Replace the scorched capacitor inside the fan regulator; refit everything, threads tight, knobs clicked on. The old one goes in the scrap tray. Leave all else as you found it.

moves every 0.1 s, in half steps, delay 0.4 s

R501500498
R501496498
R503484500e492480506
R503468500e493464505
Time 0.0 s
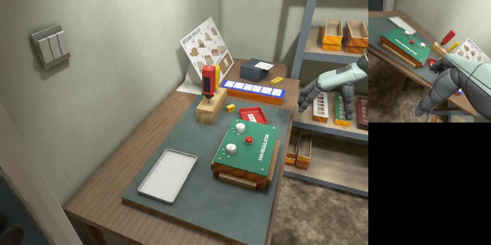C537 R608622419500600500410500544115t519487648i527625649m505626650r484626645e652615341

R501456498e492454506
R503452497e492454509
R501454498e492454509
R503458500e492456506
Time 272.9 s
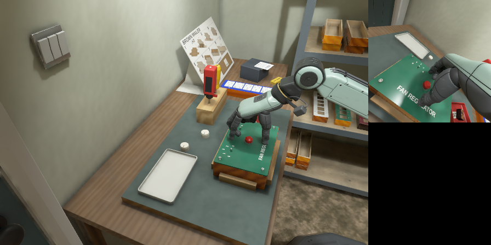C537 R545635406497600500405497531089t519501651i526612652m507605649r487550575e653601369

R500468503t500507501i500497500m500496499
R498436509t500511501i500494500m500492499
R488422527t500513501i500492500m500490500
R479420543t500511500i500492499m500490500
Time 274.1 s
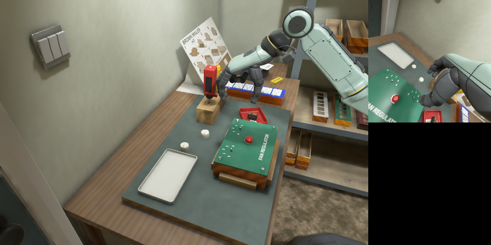C537 R537604424497600500405497531070t519513649i531603650m508602650r487548580e631598382

R461480590501508498500t500500499m500499500r500500501
R459490591500508500500t500501500i500499500r500500501
R459496591500508500500t500509499i500495499m500495499r500500499
R463498590501508498500t500501500i500499500m500499500r500500499
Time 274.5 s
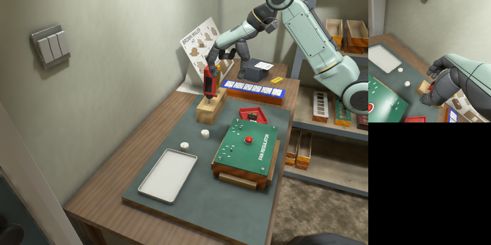C537 R530592442498600500406498533063t519515649i531598650m508596650r487548580e616592395

R470498572503506500500t500506500i500496500m500497500r500500499
R477500552502504501500t500496500i500501500m500502500r500500501
R489502525502502501500i500501500m500501500
R498500506
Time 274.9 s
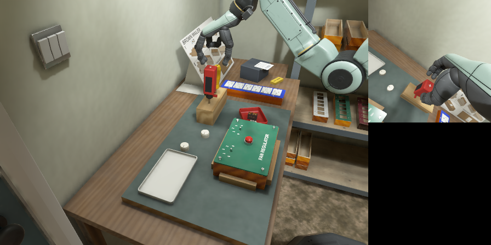C537 R521590462500600499408500538053t520521648i531593650m508593649r487548579e606583408

hold
hold
hold
hold
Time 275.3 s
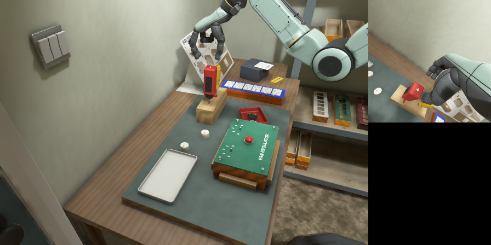C537 R517590472500600499408501540056t519519648i531594650m508594649r487548580e601577415

R500502500
hold
hold
hold
R507524482502496504500
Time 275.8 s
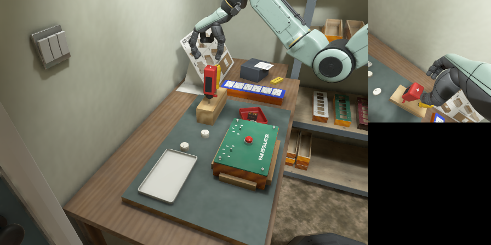C537 R517590472500600500409500540057t519518648i531594650m508594649r487548580e601577415

R513550466502492510500
R512574473502494507500
R506586490
R503580497
R500566500
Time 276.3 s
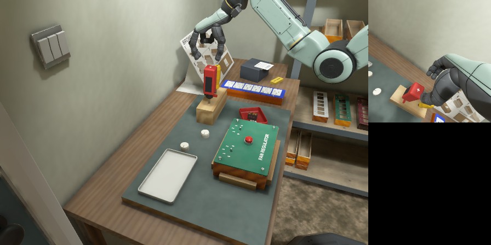C537 R518592470499600500408499539057t519518648i531594650m508594649r487548580e603579413

R500550500
R501538498
R501520498
R500506500
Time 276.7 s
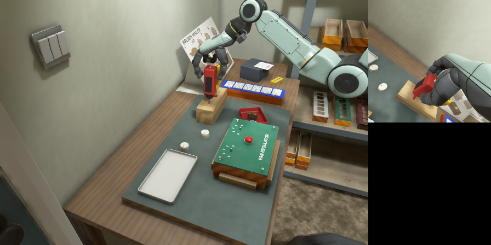C537 R519609467496600501407496537057t519518648i531594650m508594649r487548580e611586406

hold
hold
hold
hold
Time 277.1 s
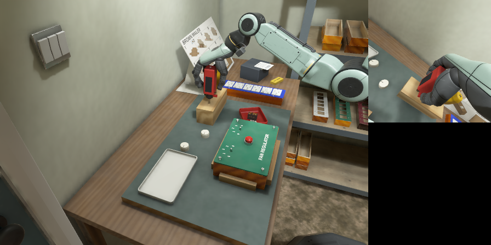C537 R519618467496600501407496537057t519518648i531594650m508594649r487548580e612587405

R502498501
R502498501
R500498500
hold
hold
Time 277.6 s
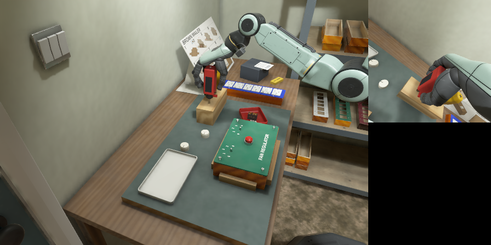C537 R519618467496600501407495537057t519518648i531594650m508594649r487548580e612587404

Rt500502500i500498500m500499500
Rt500505500i500495500m500496500
hold
Rt500504500i500495500m500496500
Rt500504500i500495500m500496500
Ri500495500m500496500
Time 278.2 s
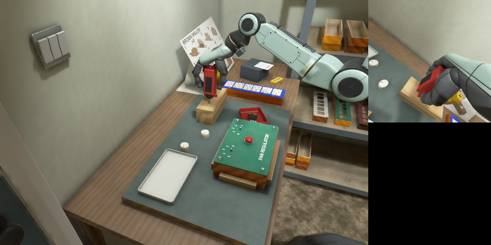C537 R519618467496600501407495537056t519518648i531593650m508593649r487548580e612587405

Rt500503500i500495500m500496500
Rt500503500i500495500m500496500
Rt500503500i500500499m500496500
Rt500499500m500496500
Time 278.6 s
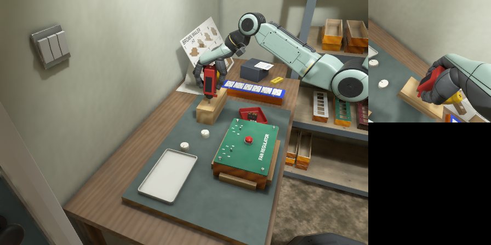C537 R519618467496600501407495537044t520524648i531586650m508588649r487548580e612587405

Rt501520495i499489497m500492497r500500498
Rt504541486i498477494m499482493r500500496
R501494498t507556474i497470490m499474487
R501468498t507554475m499474488r500500496
R500438500t507554475i496470490m498473488r500500497
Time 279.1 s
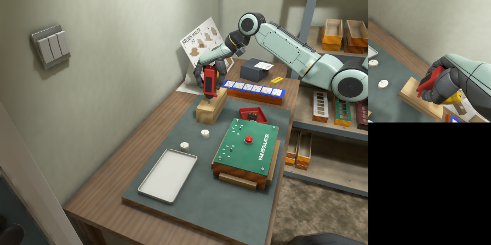C537 R519618467496600501407495537040t520525649i531584650m508584650r487548580e612587405

R500418500t507554474r500500497
R505416497t508554474r500501497
R525430477
R549452452500502500500i495470489r500501497
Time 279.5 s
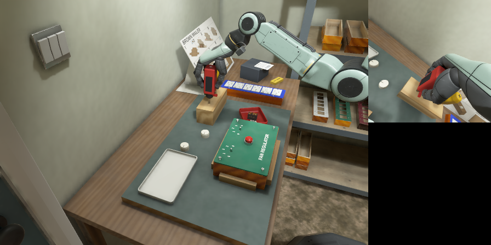C537 R519616467496600501407496537035t519529648i532582649m509583649r487548576e612587405

R567476434500504497500
R576490423r500501497
R580496418500502497500
R580498421498502496500
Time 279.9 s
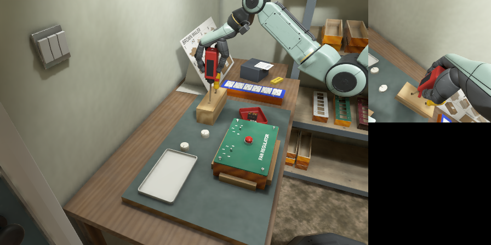C537 R521599465495600501407495537035t519529648i532582650m507583649r487549572e610585407

R579500423498502496500r500501499
R577500421498504496500
R579500420
R576504426498502496500
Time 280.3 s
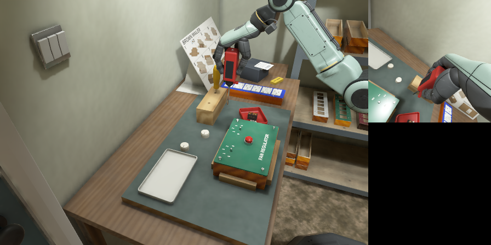C537 R537596449496600502408495539035t519528648i529582650m507582649r487550569e621593396

R565514445
R550520466
R527514484
hold
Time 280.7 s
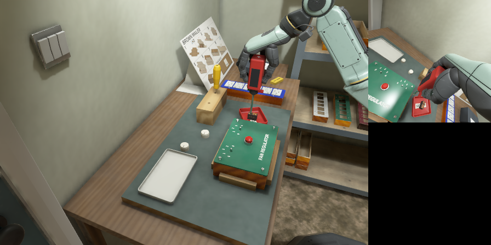C537 R555596431498600502409497541035t519528648i529582650m507582649r487551568e634599383

hold
hold
hold
hold
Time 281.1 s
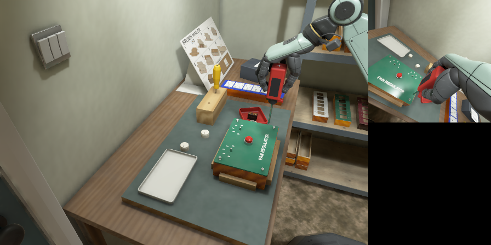C537 R566599423499600502409498542035t519528648i529582650m507582649r487551568e645601374

hold
R518500500494500500500
R534502500490500502500
R526504501
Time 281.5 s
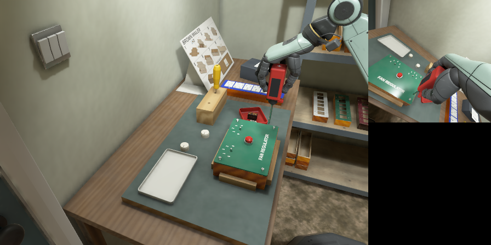C537 R566599423499600502409499542035t519528648i529582650m507582649r487551568e645601374

R508504499
R501506498
R498506499t506554474i498469488
R500506500
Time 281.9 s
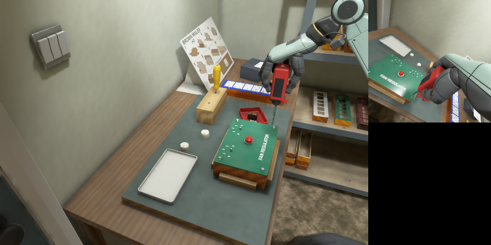C537 R569600423499600498409500542035t519528648i529582650m507582649r487551568e647601373

R500504500
hold
R500502500
hold
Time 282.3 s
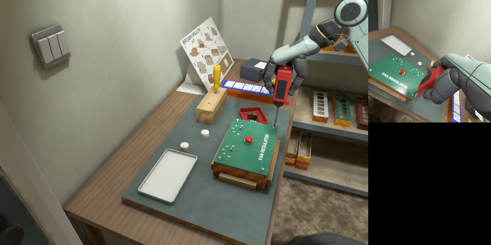C537 R570602423498600497409500542035t519528648i530582650m507582649r487551568e649601372

hold
R500508500
R500512500
R500516500
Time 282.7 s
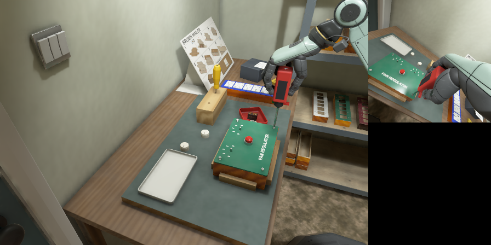C537 R570602423498600497409499542035t518528648i532582650m507583649r487551568e649601372

R500522500
hold
hold
hold
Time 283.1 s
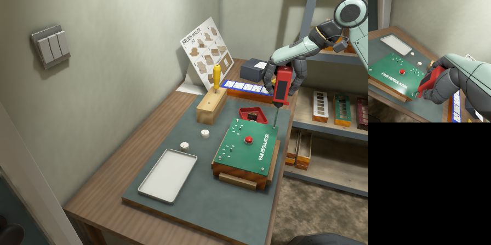C537 R570602423498600498409499542035t518528648i532581650m507583649r487551568e649601372

hold
R500522500
hold
hold
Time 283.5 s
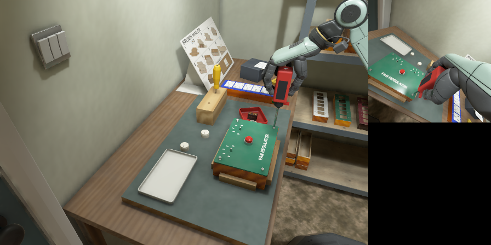C537 R570602423498600498409499542035t517528648i532581649m507583649r487551568e649601371

hold
Rt510555474i495471490
hold
R500520500
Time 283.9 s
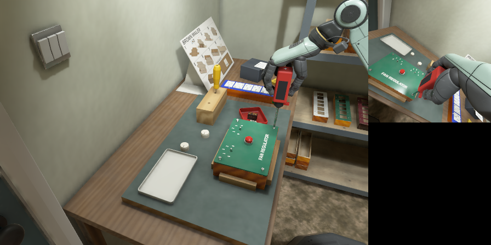C537 R570602423498600498409499542035t517528648i532581649m507583649r487551568e649601371

hold
hold
hold
R502520501
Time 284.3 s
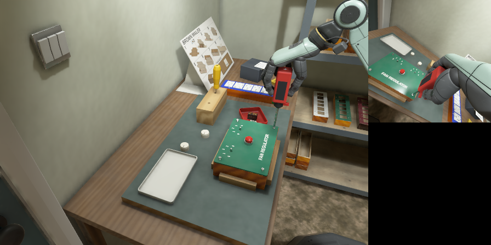C537 R570603423498600498409499542035t517528648i529582650m507582649r487551568e649601371

hold
R500520500
hold
hold
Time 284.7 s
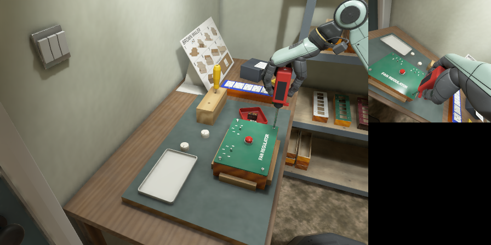C537 R570603423498600498409499542035t518528648i529582650m506582649r487551568e649601371

hold
hold
hold
R500520500
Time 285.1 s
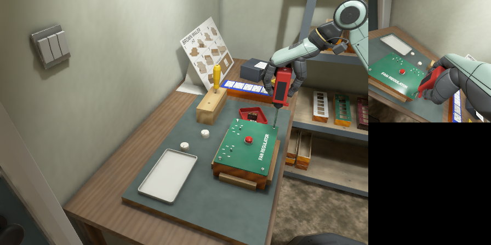C537 R570603423498600498409499542035t518528648i529582650m506582649r487551568e650601371

hold
hold
hold
hold
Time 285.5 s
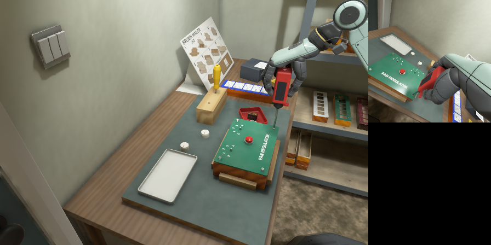C537 R570603423498600498409499542035t516528648i529581650m507583649r487551568e650601371

hold
hold
hold
hold
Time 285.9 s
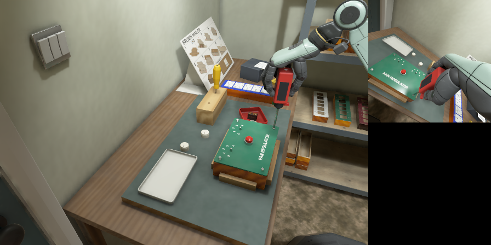C537 R570603422497600497408499540034t512527647i529579649m507583649r486552568e650601371

R502512504500492497500
R503504503501482498500
R500498503501478498500
R502494501501476498500t511556475i498472489
R503494500501480498500
R501494498501484498500
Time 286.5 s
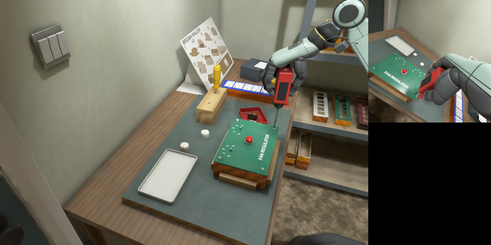C537 R570603422498600496406499535035t514527648i529579650m507583649r486551568e649601372

R500496500501488498500
R502498501500490500500t508556474
R502498501500490500500
R500498500500488500500
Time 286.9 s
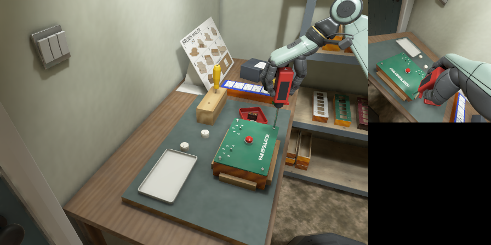C537 R570603422499600497402500519035t516527648i530580650m507582649r487551568e646601375

R498498499500488500500
R500496500500490500500
hold
R500498500
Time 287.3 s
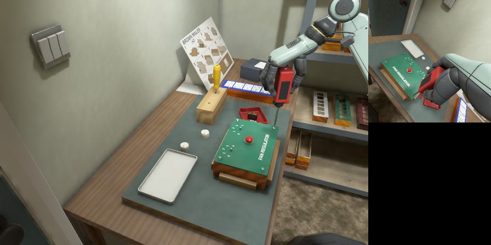C537 R570602423499600497401500510035t514527648i530580650m507582649r487551568e645600376

hold
hold
hold
hold
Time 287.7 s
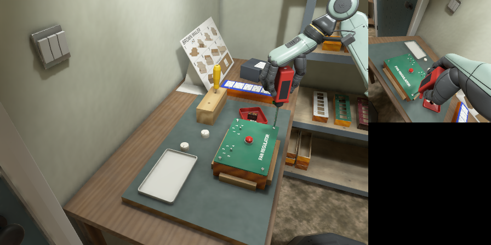C537 R570602423500600497400500504035t514527648i530580650m507582649r487551568e644600378

R500500500
Rt508555475
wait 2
R501496498
R501494498
R500490500
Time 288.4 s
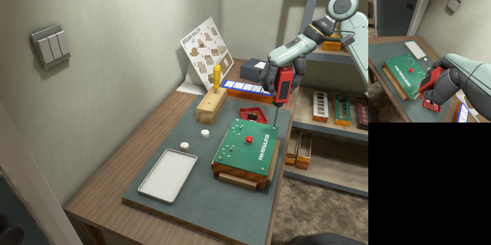C537 R570602423500600497400500505035t513527648i530580650m507583649r487551568e644600378

R498486499
R495484488500502500500
R488484471500506500500
R480490452500512500500
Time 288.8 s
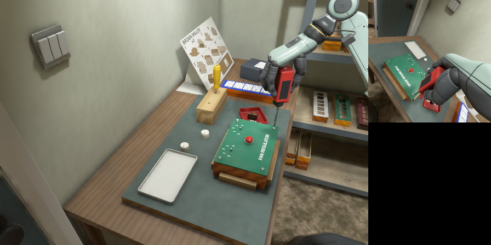C537 R570602422500600497400500505035t513527648i530579650m507583649r487551568e644600378

R475496437500516500500
R473500430500516500500
R470500430500518500500
R470500430500518500500
